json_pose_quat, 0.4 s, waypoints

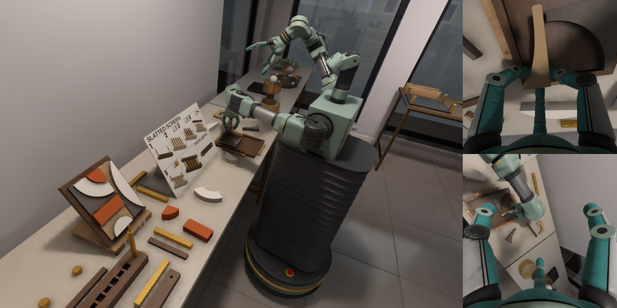R 457 -65 482, 60 23 -76, 69 -62 36, 142, tips 0 -82 147, 71 41 147, -71 41 147. L 571 -48 53, -2 -1 -100, -51 86 0, 34, tips 0 25 146, 22 -13 146, -21 -12 146. Base. Camera -120 1146 827, 40 -72 -57, -83 -54 11
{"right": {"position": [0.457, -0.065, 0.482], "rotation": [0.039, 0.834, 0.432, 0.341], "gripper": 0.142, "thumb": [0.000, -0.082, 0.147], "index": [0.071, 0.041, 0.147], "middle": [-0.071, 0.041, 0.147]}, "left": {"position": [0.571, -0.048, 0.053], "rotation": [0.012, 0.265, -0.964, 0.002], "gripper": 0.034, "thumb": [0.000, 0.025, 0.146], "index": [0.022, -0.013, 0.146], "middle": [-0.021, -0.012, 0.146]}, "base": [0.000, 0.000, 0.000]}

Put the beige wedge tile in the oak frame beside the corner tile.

{"left": {"position": [0.573, -0.047, 0.050], "rotation": [0.010, 0.264, -0.964, -0.004], "gripper": 0.020, "thumb": [0.000, 0.022, 0.145], "index": [0.017, -0.009, 0.144], "middle": [-0.019, -0.011, 0.145]}}
